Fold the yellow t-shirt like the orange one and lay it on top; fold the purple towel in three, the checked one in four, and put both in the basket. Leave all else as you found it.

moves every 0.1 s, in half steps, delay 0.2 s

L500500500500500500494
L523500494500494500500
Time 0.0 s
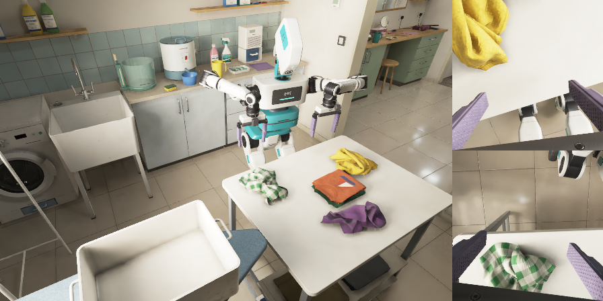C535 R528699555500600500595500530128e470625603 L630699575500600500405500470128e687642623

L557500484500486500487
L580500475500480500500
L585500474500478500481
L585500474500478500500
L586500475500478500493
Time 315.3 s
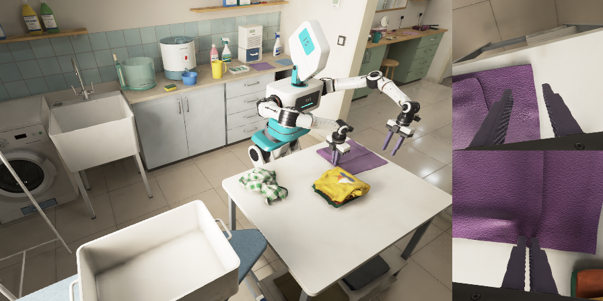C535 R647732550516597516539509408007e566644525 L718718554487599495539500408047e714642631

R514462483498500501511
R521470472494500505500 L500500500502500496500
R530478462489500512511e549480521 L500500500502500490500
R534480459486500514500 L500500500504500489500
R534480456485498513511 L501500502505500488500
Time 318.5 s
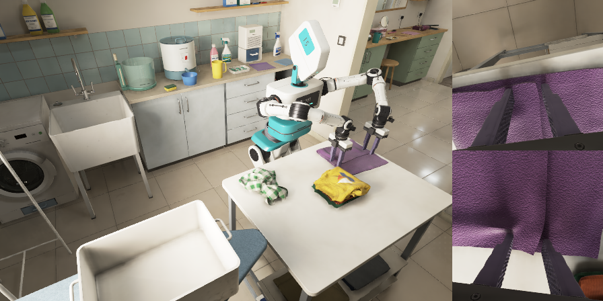C535 R648735553503600501538500407045e579640531 L706735580495600498542500409044e722644652

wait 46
R500502500500500500493 L500502500500500500493
hold
hold
hold
L500500500500500500497
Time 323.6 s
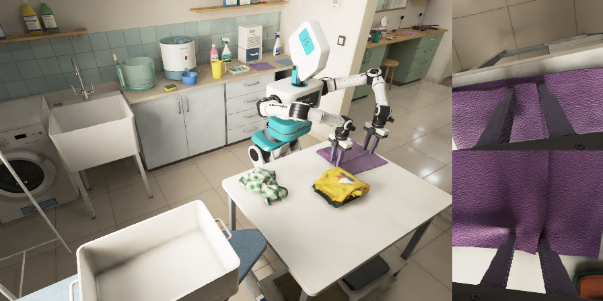C535 R648735553503600501538500407029e579640531 L706735580495600498542500409037e722644652

hold
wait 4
L500500500500500500503
hold
hold
hold
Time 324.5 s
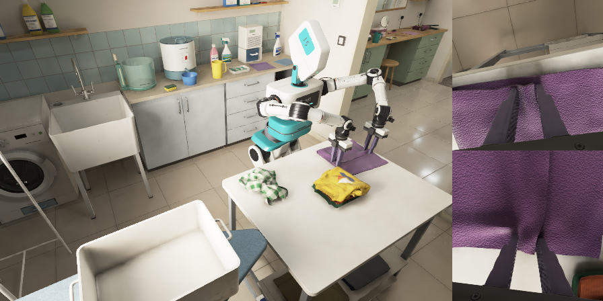C535 R648735553503600501538500407029e579640531 L706735580495600498542500409027e722644652

L502502499500500500497
hold
hold
hold
hold
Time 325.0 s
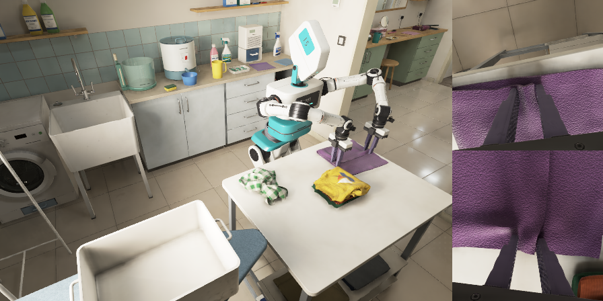C535 R648735553503600501538500407029e579640531 L706735580495600498542500409027e722644652

hold
hold
L500500500500500500503
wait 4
L500502500500500500497
hold
L500500500500500500496
L500500500500500500509
hold
hold
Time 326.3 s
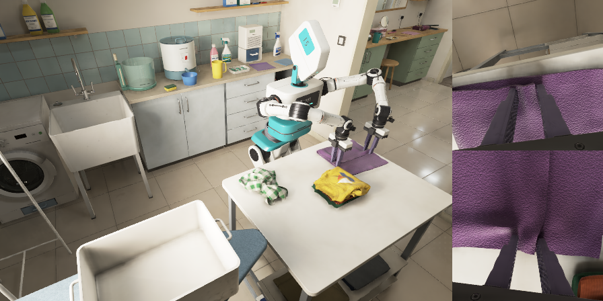C535 R648735553503600501538500407029e579640531 L706735580495600498542500409030e722644651

hold
hold
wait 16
R500500500500500500493 L500502500500500500494
hold
L500500500500500500494
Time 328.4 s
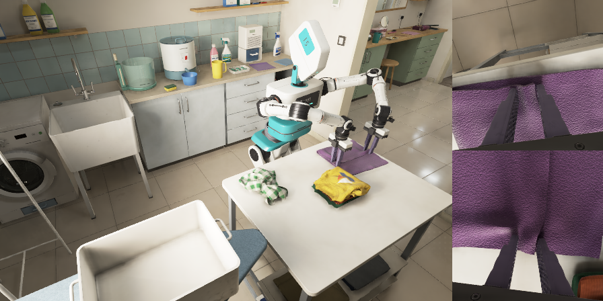C535 R648735553503600501538500407029e579640531 L706735580495600498542500409029e722644651

R500500500500500500504
L500500500500500500497
hold
hold
R500502500500500500497
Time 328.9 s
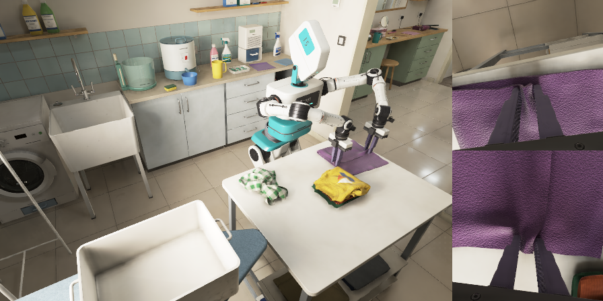C535 R648735553503600501538500407023e579640530 L706735580495600498542501409020e722644651

R500502500500500500509
hold
L500502500500500500503
hold
hold
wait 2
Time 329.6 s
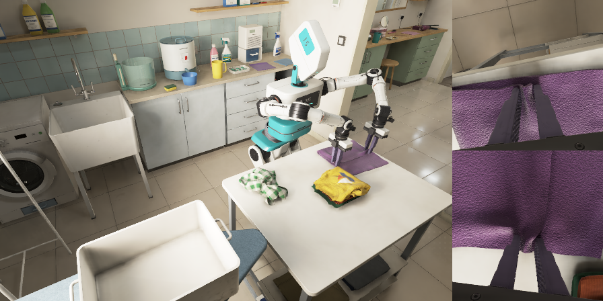C535 R648735553503600501538500407023e579640530 L706735580495600498542501409020e722645651

L500500500500500500497
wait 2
L500500500500500500496
hold
L502502499499500498503
hold
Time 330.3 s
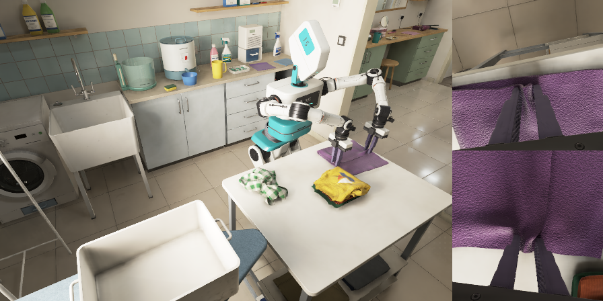C535 R648735553503600501538500407023e579640530 L706735580495600498542501409019e722644651

L500500500
hold
hold
hold
hold
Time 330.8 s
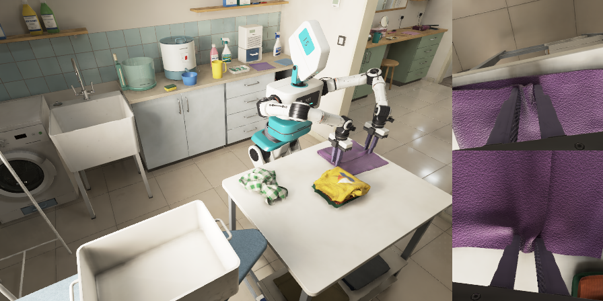C535 R648735553503600501538500407023e579640530 L706735580496600498542500409022e722644652

hold
hold
hold
hold
hold
hold
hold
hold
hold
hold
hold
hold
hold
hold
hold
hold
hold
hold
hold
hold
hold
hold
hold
R500500500500500500493 L500502500500500500493
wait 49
R502502499500500500492 L500500500500500500492
R502502499500500500492 L500500500500500500492
R500500500500500500492 L500500500500500500492
hold
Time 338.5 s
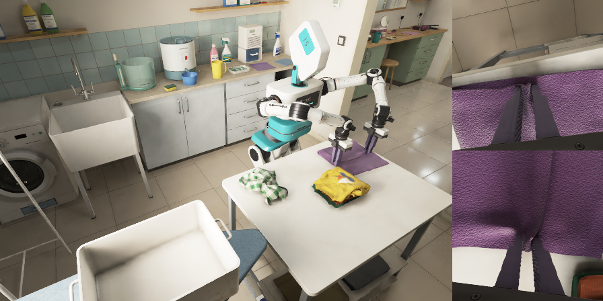C535 R648735553503600501538500407016e579640530 L706735580496600498542500409015e722644652

R500500500500500500495
hold
hold
hold
hold
R499502498
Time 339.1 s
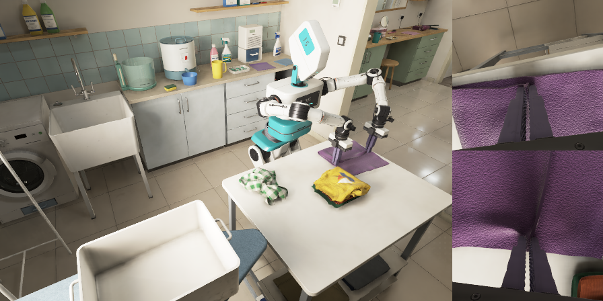C535 R648735553503600502538500407004e579640530 L706735580496600498542500409006e722644652

hold
hold
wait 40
R498484507500500497500e493484504 L498486504497500505500
R496468514502498493500e480476501 L496468508495500509500
R494460515504498492500 L496460511496500511500
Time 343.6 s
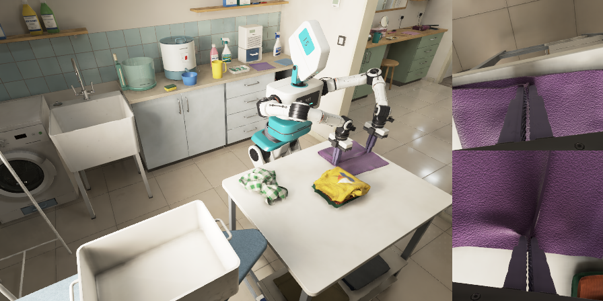C535 R648735553504600502538500407004e579640530 L706735580495600498542500409006e722644652

R494462515505498493500 L493462511496500511500
R493462519 L492462515
R491462523502500499500 L491462523
R488462526 L489462525
R488462526 L488462526e495484525
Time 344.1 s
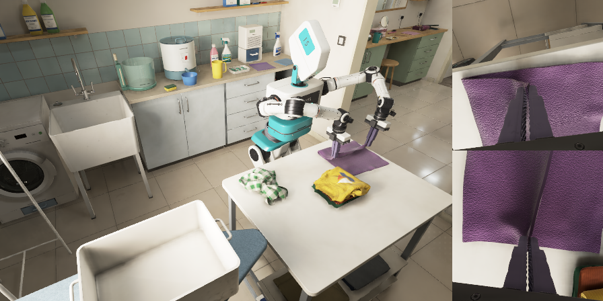C535 R646726557509600504539500408004e573634530 L705725583487599494542500409006e723644660

R489462525 L489462525
R488462526 L488462526
R484468531 L484468531
R482474538 L482474538
R481476542e493474514 L479476541
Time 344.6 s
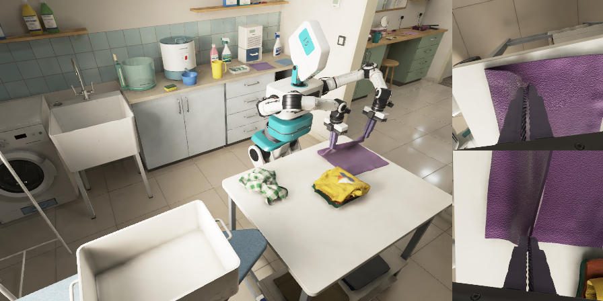C535 R643714565509599504539500408004e570628532 L701714591488599494542500409006e722640668

R479476544 L479476541
R479476541 L478476542
R479478541 L478478542
R479488546 L477488545
R477498550 L477498550e493514542
